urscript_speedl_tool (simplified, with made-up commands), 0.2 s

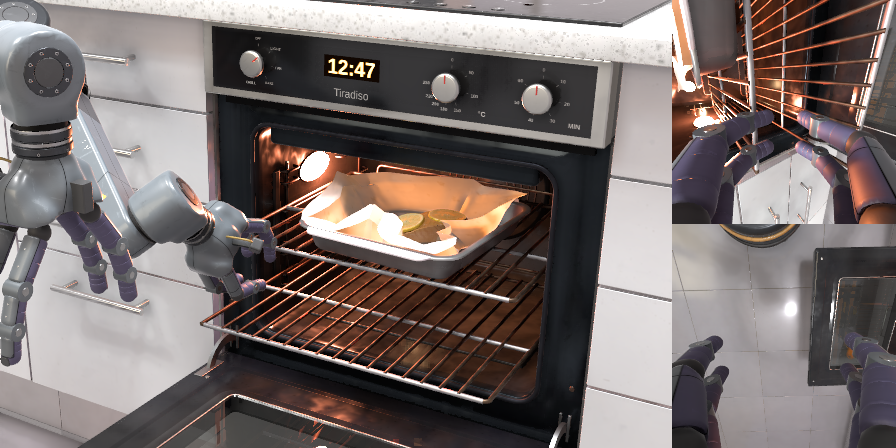R -291 451 955, 0 100 0, 49 0 87, 151, tips 22 -87 176, 22 87 176, -22 87 176, -22 -87 176. L -127 608 1472, 38 62 69, -30 79 -54, 29, tips 22 26 176, 22 -23 175, -22 -23 175, -22 26 176. Camera 1234, 0 34 94, 100 -1 0

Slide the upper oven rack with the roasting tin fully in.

right: speedl(in_tool([0.000, 0.000, 0.000, 0.00, 0.00, 0.00]), a=5)
right: rq_move(0)
right: set_thumb([0.000, 0.000, 0.000])
right: set_index([0.000, 0.000, 0.000])
right: set_middle([0.000, 0.000, 0.000])
right: set_ring([0.000, 0.000, 0.000])
left: speedl(in_tool([-0.002, -0.128, 0.163, 0.00, 0.00, 0.00]), a=5)
left: rq_move(197)
left: set_thumb([0.000, 0.000, 0.000])
left: set_index([0.000, -0.014, 0.000])
left: set_middle([0.000, -0.009, 0.000])
left: set_ring([0.000, 0.000, 0.000])
